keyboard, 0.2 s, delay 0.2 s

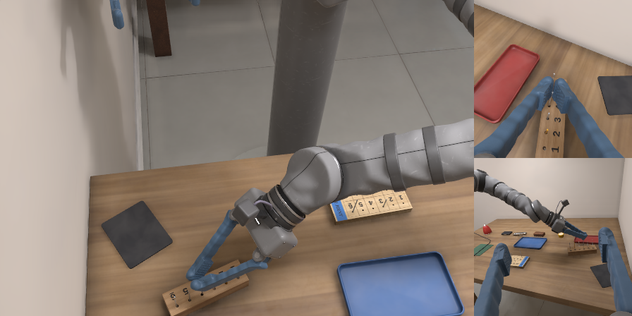R -130 524 706, 48 7 -88, -88 -2 -48, 124. L -52 729 308, -71 60 -37, -44 3 90, 1. Camera 818, 1 80 60, 100 -1 0

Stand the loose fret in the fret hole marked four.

L> f2 x1
